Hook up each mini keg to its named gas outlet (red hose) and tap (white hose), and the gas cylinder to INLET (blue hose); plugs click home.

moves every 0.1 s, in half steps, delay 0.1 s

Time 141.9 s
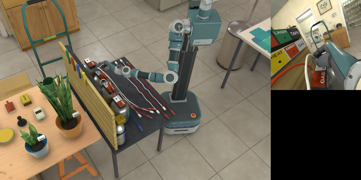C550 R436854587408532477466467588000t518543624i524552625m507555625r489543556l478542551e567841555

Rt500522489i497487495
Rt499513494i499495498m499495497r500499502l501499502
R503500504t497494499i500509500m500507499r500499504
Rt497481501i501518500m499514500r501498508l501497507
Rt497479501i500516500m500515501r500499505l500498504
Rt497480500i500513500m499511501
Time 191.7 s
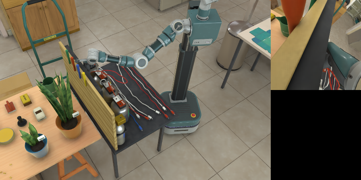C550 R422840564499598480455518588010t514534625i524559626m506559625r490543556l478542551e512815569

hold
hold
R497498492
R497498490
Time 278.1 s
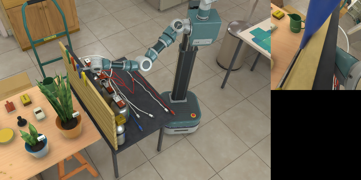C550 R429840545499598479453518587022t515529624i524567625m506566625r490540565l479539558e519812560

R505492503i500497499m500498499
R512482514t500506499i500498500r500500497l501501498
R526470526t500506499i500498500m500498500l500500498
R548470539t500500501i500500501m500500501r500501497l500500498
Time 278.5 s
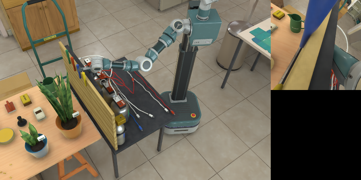C550 R431838546499598479453518587012t516536622i523562624m506563624r490541560l479540555e520813559

R568476548t499491502i501503501m500502502r500499506l500499505e548540481
R581480554e567530461
R583484556r500500505e572514453
R556492538r500500502e546504471
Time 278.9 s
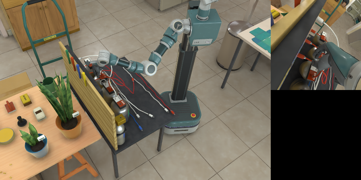C550 R445833556498598479453518587020t515530624i524565625m506565625r490540565l479539559e533820553

R521498517r500500501e515498490
hold
hold
hold
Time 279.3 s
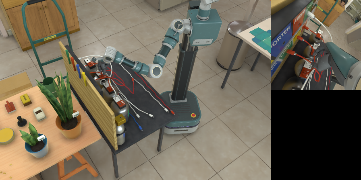C550 R449833559499598480453518587021t515528624i524565625m506565625r490540566l479539559e535820551

hold
R504498501
hold
hold
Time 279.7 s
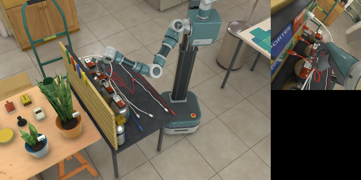C550 R449833559499598480453518587021t515528624i524565625m506565625r490540566l479539559e536820551

R514480540503492504500e511494490
R526464579505482505500e513500492
R530454603505480507500
R520458606505482509500
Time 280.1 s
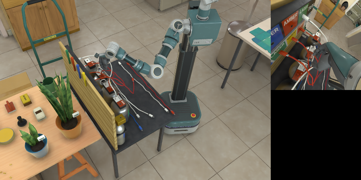C550 R452828569498598481446515583021t515528624i524565625m506565625r490540566l479539559e538820550

R514462605504484512500
R514468607504484512500
R517476609504482512500
R519486610503480510500e469514533
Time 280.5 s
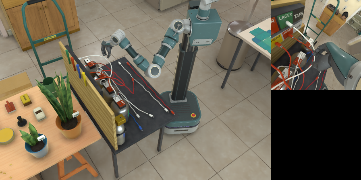C550 R455821591492598483435508576021t515528624i524565625m506565625r490540566l479539559e534823554

R523500610502478510500e469512535
R525512610500476510500e469510535
R530528603499474508500
R535544594499472506500
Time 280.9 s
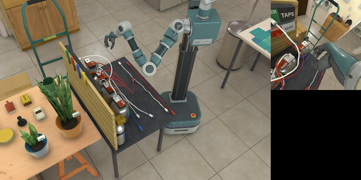C550 R460823616488597481422503562021t515528624i524565625m506565625r490540566l479539559e526825562

R538562579501470504500
R542576566500470500500
R548584549502470498500
R550590535501470496500
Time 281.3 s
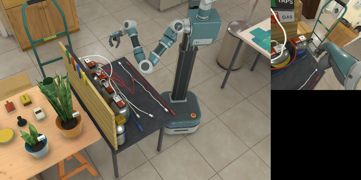C550 R467836629491597478411502546021t515528624i524565625m506565625r490540566l479539559e524827566

R553594518503472495500
R553594504507474495500e547544501
R555594490509474495500
R553594478512474496500e585552489
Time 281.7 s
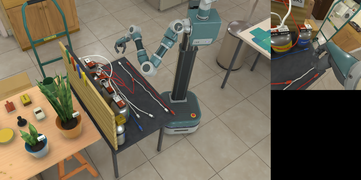C550 R480858632499598481403504525021t515528624i524565625m506565625r490540566l479539559e533836567

R552594468514476498500e602546480
R553592462516478498500
R552588454516478500500e608516463
R551586450516478502500e603498458
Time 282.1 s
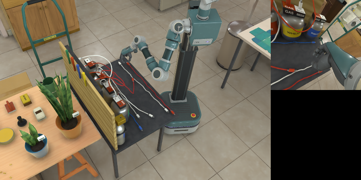C550 R490877625503600492400503508021t515528624i524565625m506565625r490540566l479539559e555844562

R549586448517478504500e605492462
R547588448517478505500e610494477
R538592456517478505500e587494487
R527590466515478504500e544488485
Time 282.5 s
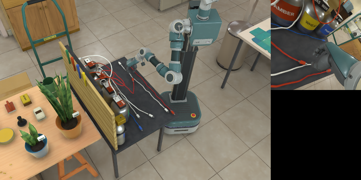C550 R500896615500600505400500492021t515528624i524565625m506565625r490540566l479539559e576842556

R513558482509484503500e511490490
R505522495
hold
hold
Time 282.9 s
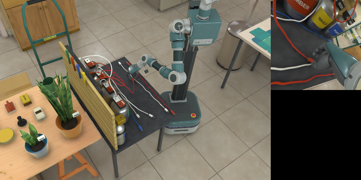C550 R501904612498600509401500485021t515528624i524565625m506565625r490540566l479539559e578841555

hold
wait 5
R504506485500498500500
R504516471500496500500e500484484
R504524473e496484484
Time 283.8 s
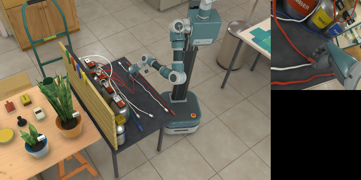C550 R501904611498600509401500485021t515528624i524565625m506565625r490540566l479539559e579841555

R502524486500498500500
R502520498
R503516504
R504508512
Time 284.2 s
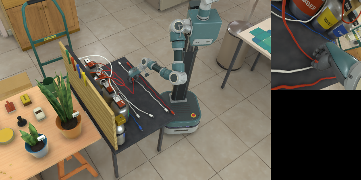C550 R502909607498600509402500483021t515528624i524565625m506565625r490540566l479539559e579839553

R505502519
R502498526
R500498524
R498502514
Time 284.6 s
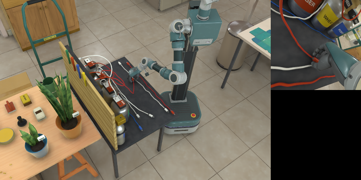C550 R502910611498600509402500483021t515528624i524565625m506565625r490540566l479539559e579842556

hold
R500504502
hold
hold
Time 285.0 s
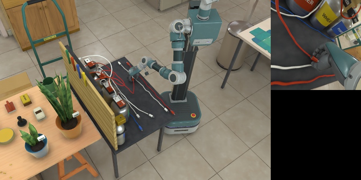C550 R502910612498600509401500483022t515528624i524565625m506565625r490540566l479539559e578843557

hold
R499504504t500503500i500498500m500497500
R499506506t500505500i500496500m500495500
R501510504i500496500m500494500
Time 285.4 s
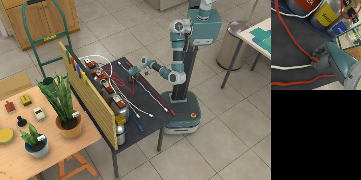C550 R501910612499600509401500483019t516528625i524563625m506562626r490540566l479539559e578843557

R504516499t499500500i500496500m500494500e498502500
Ri500496501m500494500e498502500
Ri500496500m500499499
Ri500494500
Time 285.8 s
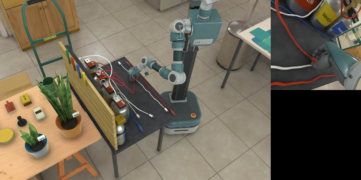C550 R502910612499600509401500483015t515528624i524558626m506557626r490540566l479539559e577842556

Ri499493499
Rt501513497i498494498m499493498r500500499l500500499
Rt503525492i497489495m499487495r500500497l500500498
Rt504535486i496484492m499483492l501500497
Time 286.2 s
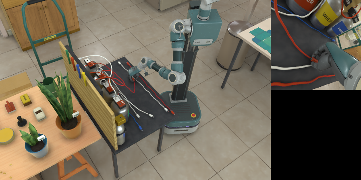C550 R502910612499600509401500483012t514529624i524555626m506556625r490540565l479539558e577842556

Rr500500497
Rr500500497l501501497
Rt504535485i498484493m497485492r500500497
Rt504534486m496485493r500500497l500500498
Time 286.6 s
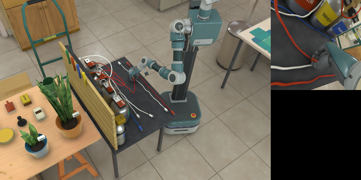C550 R502910612499600509401500483010t515529624i524554625m506555624r490540561l479540555e577842556

R501506504t504531488i497486494m499486493r500501497l500500498
R499498506t504530489i494488495m504488494l500500498
R499488506t503529490m502488494r500501498l500501498
R501480506t503527491m500488495
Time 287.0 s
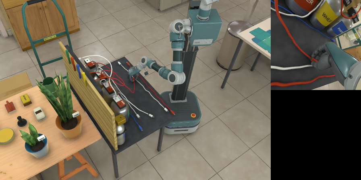C550 R501909613499600509401500483008t515531624i524554625m507554624r490541558l479540552e577843557

R504486501t503524492i497489496r500501498l500501499
Rt502508497i499496499m499497499l500501499
Rt501504499i500497500m499498500r499502500l500501500
Rt500493503i501504502m500502503r500499510l501498508
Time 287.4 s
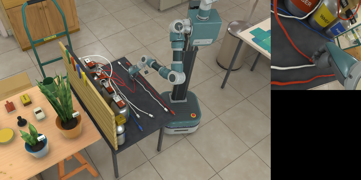C550 R501907613498600509401500483000t515541622i523549624m506549623r490542556l478541551e577842556

R502500502t500497502i500502501m500502502r500499507l501498506
R504494501t500497501i500505500m500506501l500499504
R509490503t500494500i501510500m500512501r500500502l500500502
R510486502t500491501i501514501m500515501
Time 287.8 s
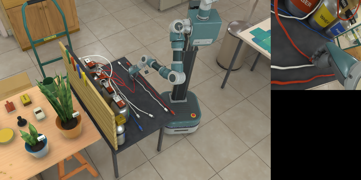C550 R502906613498600509402500483004t515536624i523555625m506554624r490541564l479539558e578842556

R513486504i500510501
R510488502i500505500r500500501l500500501
hold
R502496502
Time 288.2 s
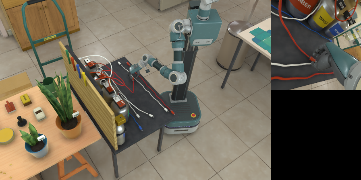C550 R504904613498600509402500483021t515529625i524565625m506565625r490540566l479539559e579842555

R500498502
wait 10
R502500502
hold
hold
R494512487500508500500e487482484
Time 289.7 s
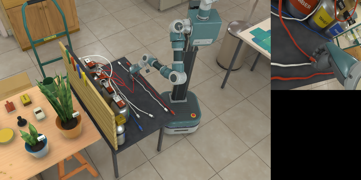C550 R503904613498600509401500483022t515528625i524565625m506565625r490540566l479539559e579842556

R488522474500516500500
R490528475
R496526488500504500500
R502520498
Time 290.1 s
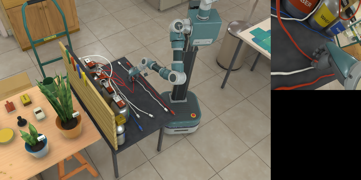C550 R502909609499600509401500490022t515528625i524565625m506565625r490540566l479539559e577838552

R504514501
R507506509
R509502517
R506502523
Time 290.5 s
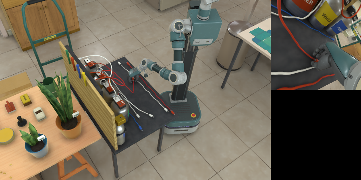C550 R502911610499600509401500490021t516530624i524565625m506565625r490540566l479539559e578839553

R502502528t499498500e488512512
R498502527e483512511
R497502521t498498500e488512512
R500504512
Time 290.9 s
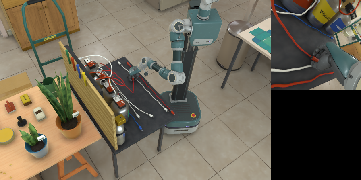C550 R502911614499600509401500490022t516528624i524565625m506565625r490540566l479539559e576842556

R503506506i499500500
Rt498499500
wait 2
R501506504t499504500i500496500m500495500
R499508504t500504500
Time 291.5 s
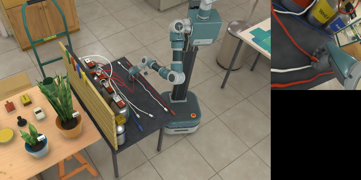C550 R502911615499600509400500490021t515528624i523564625m506564625r490540566l479539559e576842556

R502514502i501496500m500495500
R506520499t500505500i500496500m500495500
Rt500502500i500495500m500497500
Rt500499500m500500499
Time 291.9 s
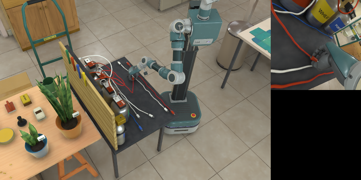C550 R501911615498600509400499491014t515531625i524561626m506560626r490540566l479539559e576842556

Ri500494500
Ri500494500
Rt501513497i499494498m500493498r500500499l500500499
Rt502526491i498489495m500488495r500500497l500500497
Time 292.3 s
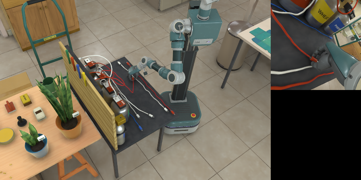C550 R501910615497600508400498491013t515530624i524558626m506559625r490540566l479539559e576842556

R512522498t504535485i497484492m499484492l501500497
Rr500500497
Rr500500497l501501498
Rl501501498
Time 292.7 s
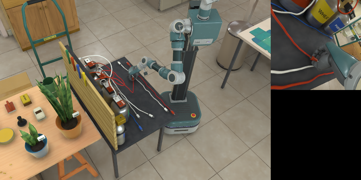C550 R501911615498600509400498491010t515533624i524558625m506558625r490540562l479540556e576842556

R508518499t504530487i497485494m499485493r500500497l500500498
R506512499t504528489i497486495m500486494l500500498
R505504503t503526490i498487495m500487494r500500497l500500498
R505494503t503525491i498488496m500488495l500501498
R505484503500500498500t503524491r499501498l500501498
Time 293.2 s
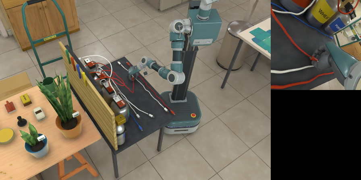C550 R501910615499600509400500490011t515532624i524558625m506559625r491540558l479540553e576842556

R504484501t503523492i497489496m499489495
Rt503522492l500501499
Rr500501499
hold
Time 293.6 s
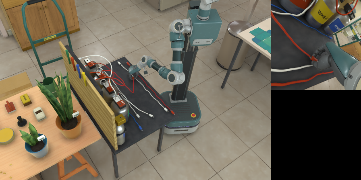C550 R502908615499600509400500490011t515532624i523559626m506559625r490542556l478542551e576842556

hold
R489502492t503521492r500501499
R479504483e480490491
R479510483e480490491
R488514490t502521493i499489496
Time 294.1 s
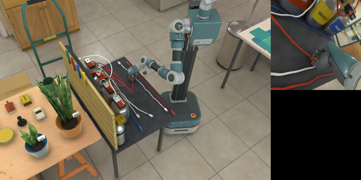C550 R499909612499600509400500490011t515532624i523559626m506558625r490542556l478542551e573840554

hold
hold
hold
hold
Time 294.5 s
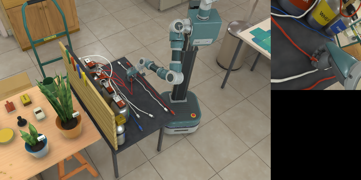C550 R498911612499600509400500490011t515532624i524558625m506558625r490543556l478542551e573840554

R502506502t501511497i499495498m500495498
R502508502t500501500i500501500m500500501
R504512499t500499500m500501500
R506514499t500499500i500502500m500502500
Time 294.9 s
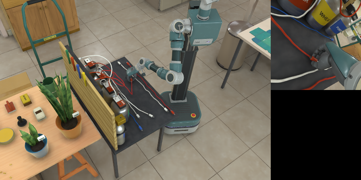C550 R497911612499600509400500490013t515531624i524558625m506559626r490543556l478542551e573840554

R506514499t500498500i500503500m500502499
hold
Rt501497500
Ri500503501
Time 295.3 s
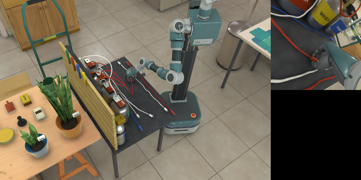C550 R498911611499600509400500490015t514531624i523559625m506562625r490543556l478542551e573840554

Rt501498501m500498500r500498510l501497509
R506516499m500496500
R508518499m500496500
Rt502504499i501500500m500498499
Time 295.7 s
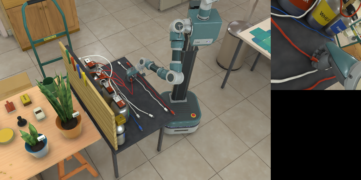C550 R498911611499600509400500490014t514531624i523559625m506560626r490540565l479539559e573840554

Rt503517495i499494498m499493496r500500498l500501498
Rt504528489i498488496m499487493r500500497l501500497
R506518497t505531487i498486495m499486493r500500497l501500497
Ri498486495r500500497l501500497
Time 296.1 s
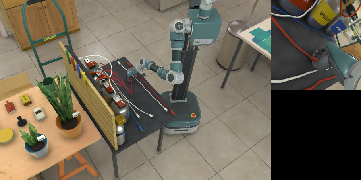C550 R498911611499600509400499491011t514533623i523559624m506559625r490541563l479539557e574840554

Rt505530487i498486495m499485493r500500497
Rr500500497l500500498
Rr500500497l500500498
hold
Rt505528488i499487495m501486493r500501498l500501498
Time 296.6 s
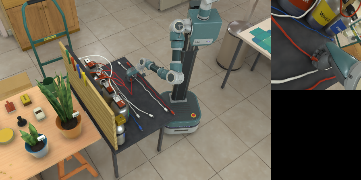C550 R497911611498600508400499491011t514533623i523559624m505559625r490540559l479539554e574840554

R504510501t504526490i499488496m501488494
R503502504t504524491i499489497m500489495r499501498
R503492504t503522492i498490497r499501499l500501499
R505484503t503522492i498491497m499490495
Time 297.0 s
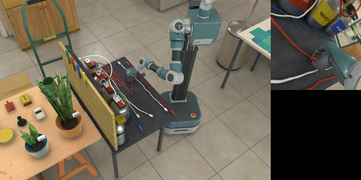C550 R497910611499600508400500490011t515533623i524559625m507559625r490541557l479540552e573840555

R504484501t503521492r500502499l500501499
Rt503520493m499490496l500501499
Rm499491496
hold
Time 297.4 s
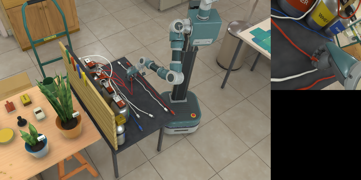C550 R498909611499600509400500490011t515533624i523559625m506559625r490543556l478542551e574840554

R500492502t502519493i499491496
R499460496497504507500e498482484
R496428486494506513500i499491497e502468471
R495420479487510520500e509466468
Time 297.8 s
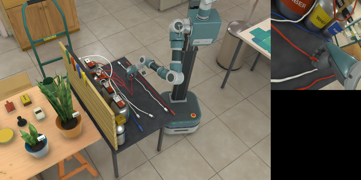C550 R497903611497600507400497492011t515533623i524559625m506559625r490543556l478542551e574839553

R495430479482514525500e514470474
R495438479478518526500e514472476
R493438479478518526500e513470476
R488436477475518524500e508466474
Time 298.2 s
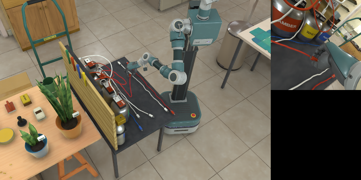C550 R495887604477597494403478506011t515533623i524559625m506559625r490543556l478542551e577830545

R488434476475520524500e504458473
R487432470473520522500e503452469
R490430463471518521500e503446469
R491432457468516517500e505438469
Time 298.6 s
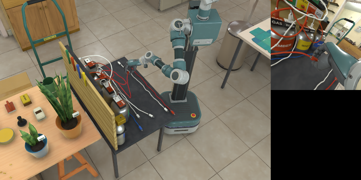C550 R491872597461590481409466525011t514533623i524559625m506560625r490543556l478542551e578820539

R494438448468514515500e510432470
R501448437466510513500e503418467
R506456430463508512500e499412470
R511468427463508510500e505414477
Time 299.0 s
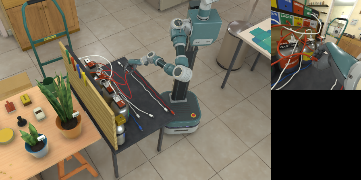C550 R490861583450579464415465541011t514533623i524559625m506560625r490543556l478542551e580803533

R517478427463506510500e505420483
R521484426461506508500e504428489
R522488430461506508500e519446493
R523490436463506508500e547474501
